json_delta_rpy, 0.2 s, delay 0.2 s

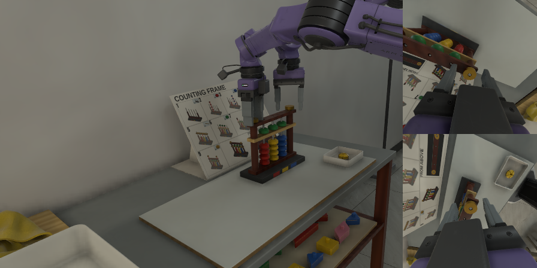R 585 -49 202, 0 0 -100, -93 -37 0, 60. L 613 133 202, 0 1 -100, -11 99 1, 60. Base. Camera 106 978 466, 62 -73 -29, -78 -62 -8

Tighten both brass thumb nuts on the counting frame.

{"right": {"position": {"x": -9.3, "y": -6.3, "z": 24.8}}, "left": {"position": {"x": -6.1, "y": 8.7, "z": 24.0}}}
